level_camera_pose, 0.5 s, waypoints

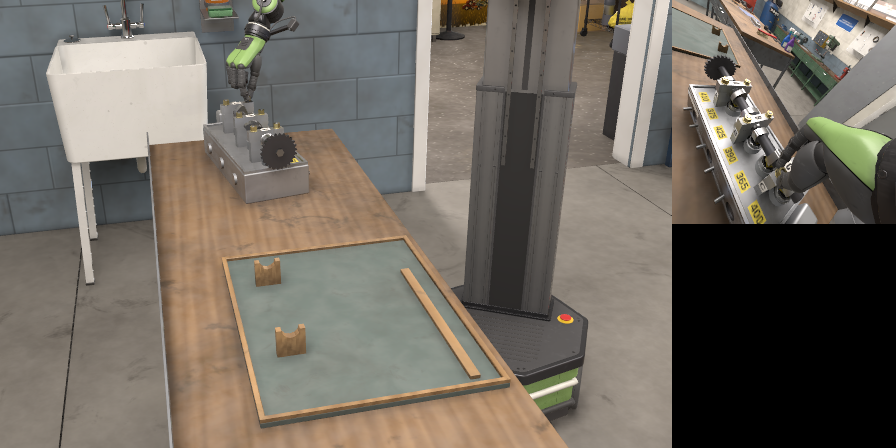R -222 543 1887, 0 100 -1, -60 -1 -80, 0, tips 10 37 125, 20 58 125, 7 45 70, -11 41 61. Base. Camera 1562, -1 43 90, 100 1 0
R445636722500600499440499420000t500500500i500500500m500500500r500500500 B500500500

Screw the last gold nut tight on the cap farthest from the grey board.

Rt507497500i495504500m500500499
